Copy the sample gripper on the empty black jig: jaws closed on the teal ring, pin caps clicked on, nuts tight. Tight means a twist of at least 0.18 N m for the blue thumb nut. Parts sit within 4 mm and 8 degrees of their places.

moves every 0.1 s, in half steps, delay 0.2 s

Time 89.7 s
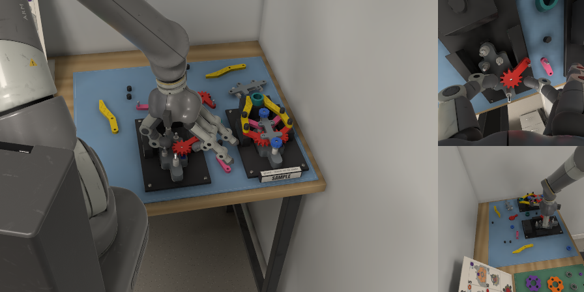C545 R490703449511599498597489481049t500463659i530618663m500535661r470617663e419564421

R510452525500520503500t500512499m500488499r500502498
R520472553501538504500t500511499
R532488584501560504500t500507499m500489499
R541498602502576506500t500504499m500494499
R543502608503582508500m500496500
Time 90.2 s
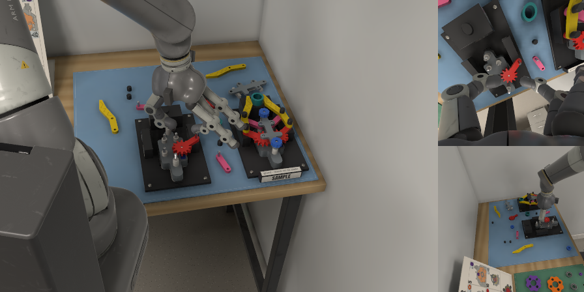C545 R491692453510599498595490470035t500469659i530624657m500528661r470624657e417563419

R543502608506582505500t500502500m500498500e527586580
R541504609508582504500t500503500e531586572
R539516603508576504500t500504500e536584563
R535544584508562501500t500501499i500499501m500497499r500499501
R524560557508544501500t500501500i500501500m500499500r500501500
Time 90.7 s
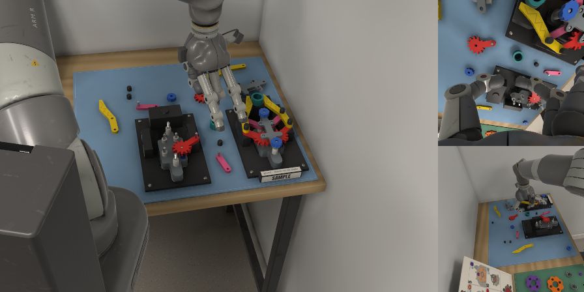C545 R503692484502600496543496410021t500475658i530624657m500519660r470624657e422587442

R510546530506522501500t500501499i500500501m500498499r500500501
R505526509504506499500t500502500m500501500r500501500
Ri500499501
Ri500501499
Rm500501501
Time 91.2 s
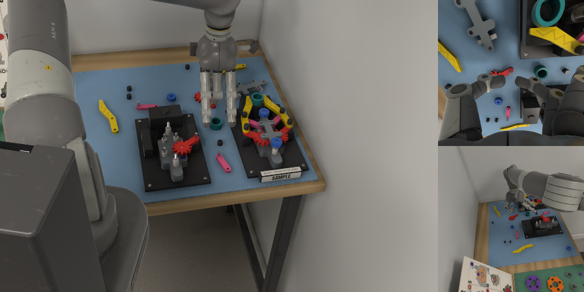C545 R509703498499600499509499400017t500478658i530624657m500518659r470625657e428603451

R500500500i500501499
Ri500501499
hold
Ri500502498
hold
R500502500
R499512498500502500500
R500524497
R502536499
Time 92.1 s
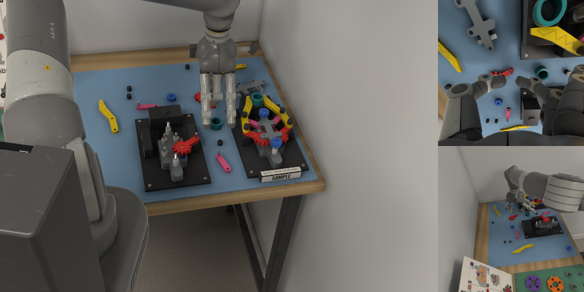C545 R508703498500600500509500400017t500479658i530623659m500519660r470625657e427603451

R502536499
R500522500
hold
hold
Rt500505500i500502498m500495500
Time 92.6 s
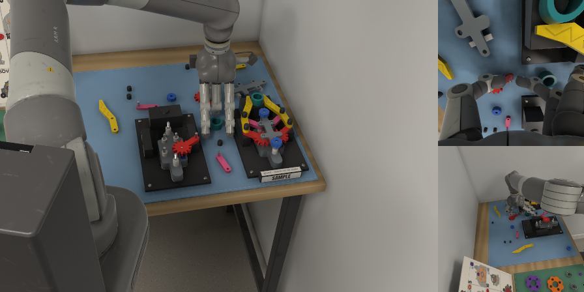C545 R508711498500600500509500400017t500479658i530623659m500519660r470625657e428607453

hold
Rm500495500
Rt500504500m500495500
Rm500495500
Rt500504500m500495500
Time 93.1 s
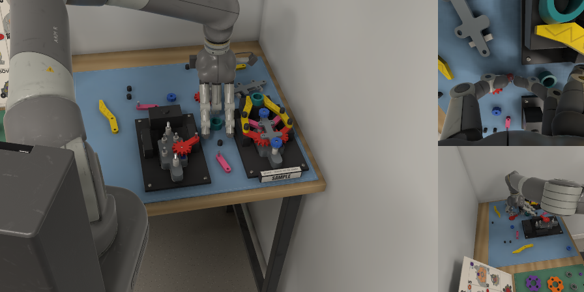C545 R508711498500600500509500400008t500483658i530622660m500514660r470625657e428607453

Rt500500499m500499499
Rt500502498i500501499m500494496r500497503
Rt500505496i500497502m500490493r500493506
Rt500507495i500493505m500487492r500493506
R500496500t500507496i500493506m500489494r500492506
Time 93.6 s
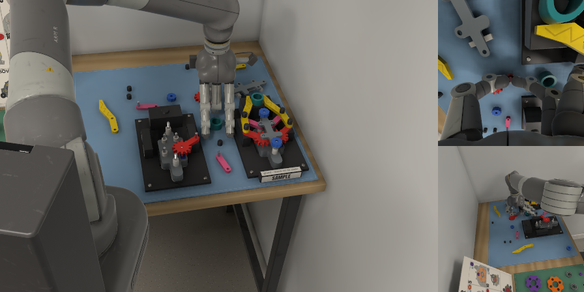C545 R508711498500600500509500400002t500485658i530621660m500510660r470624658e428607453

R500482500i500495503m500488494r500492506
R500470500t500507497i500498502r500492506
R499470498i500497502r500492505
R500478500i500493504r500492505
R500488500i500494503r500492505
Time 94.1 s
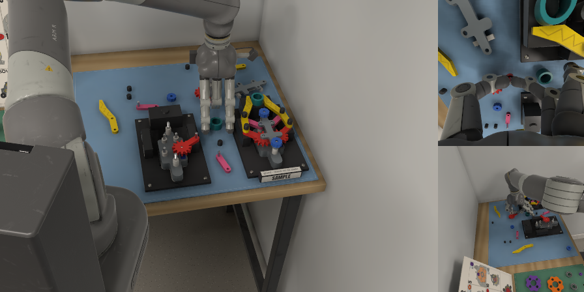C545 R509707498500600500509500400000t500486657i530610669m500509659r470612667e428605452

Ri500496502r500492505
Ri500495502r500493504
Ri500494503r500496502
R499496498500498500500
R496482495500488500500i500494502r500498501
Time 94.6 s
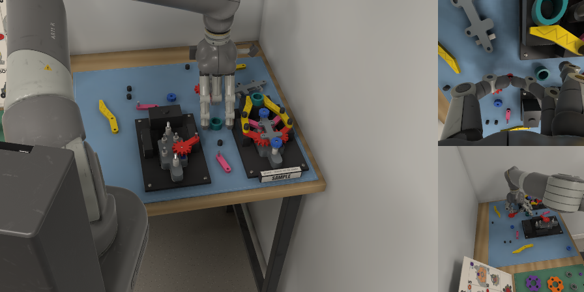C545 R508705498500600500509500400000t500486657i530603673m500509659r470601674e427603451

R490464487500472500500
R480440477500448500500e490438470
R473430468498428501500
R469452463498418501500
R471478462498416501500
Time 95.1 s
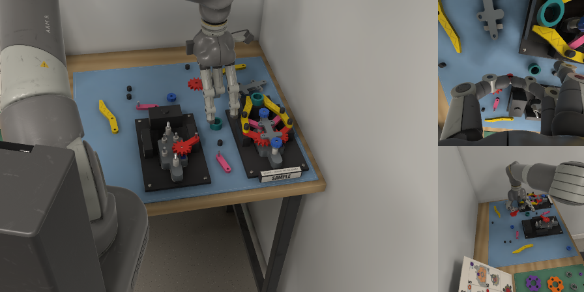C545 R505695494500600500538500407000t500486657i530594676m500509659r470598676e426595447

R469494463498414501500
R468498462497414500500
R468498462497416500500
R468500462498416501500e508450458
R468500462498416501500
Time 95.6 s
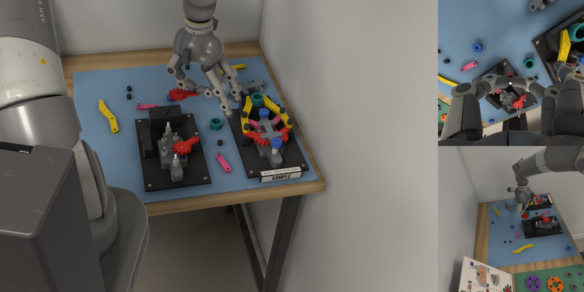C545 R497690485500600499591500458000t500486657i530594676m500509659r470597676e426574435

R468500462497416500500
R469498463497416500500
R469498463498416501500
R469500460500416500500
R469500460500416500500
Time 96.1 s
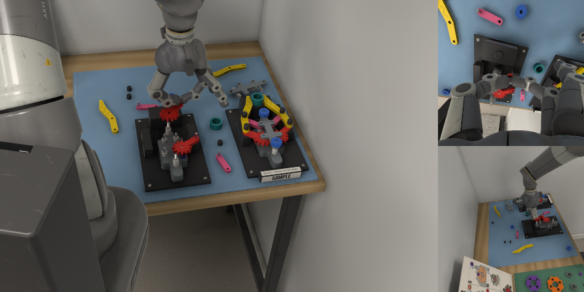C545 R488690473501600499589500545000t500486657i530594676m500509659r470597676e430561422

R468500462497416500500e519470455
R469500463497416500500e517472457
R469500463500416500500e521472456
R471498462500416500500
R469498460497416500500
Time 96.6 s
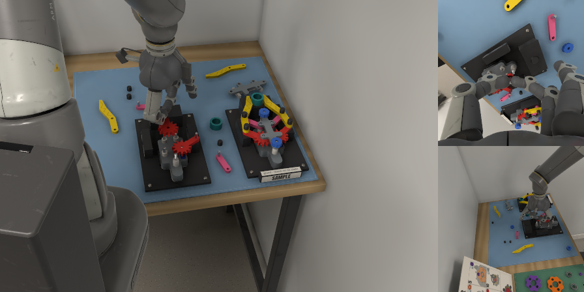C545 R479690463502600500527499596000t500486657i530594676m500509659r470597676e437550408

R469500463497418500500
R472504466500422500500
R477512470500436500500
R487526483500462500500
R494534492498484501500
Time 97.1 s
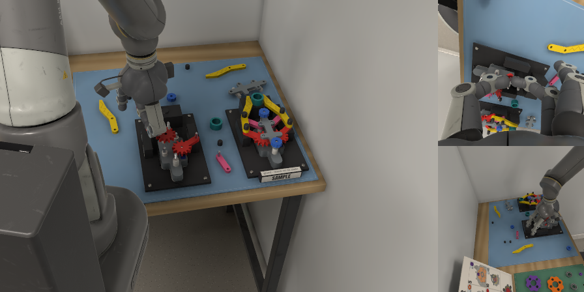C545 R471691452502600502451500587000t500486657i530594676m500509659r470597676e443544396

R499522498
hold
hold
hold
hold
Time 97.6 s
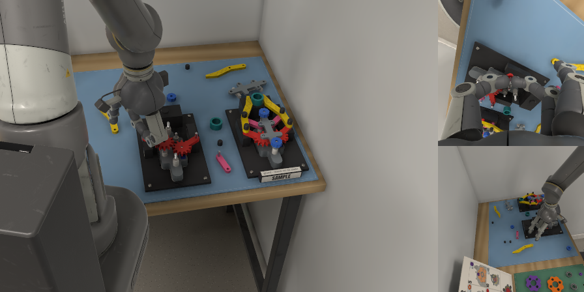C545 R469696451502600501440500580000t500486657i530594676m500509659r470597676e444545399

hold
hold
R502508499504498499500
R502516499507496500500
R500520497
R500518500
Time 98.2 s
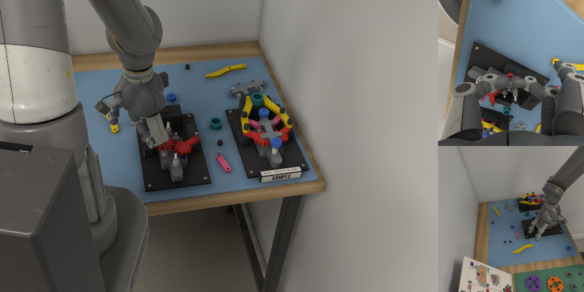C545 R469696451502600502440499580000t500486657i530594676m500509659r470597676e444545399

R500518500
R502516499
R502510499
hold
hold
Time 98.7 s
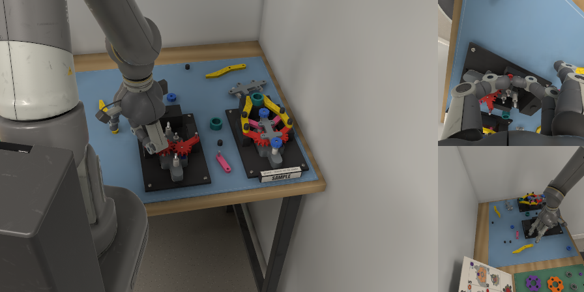C545 R469701451502600504439498579000t500487656i530594676m500510660r470597676e445547403

hold
R502500499501498502500t500503499m500493496
Rt500499500m500499500
Rt500498500m500501500
R501502502t500497500m500502500
Rt500496500m500503499
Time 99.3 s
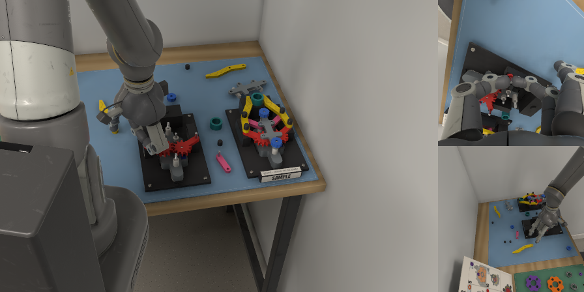C545 R469702451502600505438497579001t500487656i530594676m500511660r470597676e446547403

Rt500494501i500509496m500506500r500508496
Rt500493502i500519490r500516491
Rt500493502r500520487
Rt500494503i500519488m500501500r500515489
Rt500495503i500512491r500510492
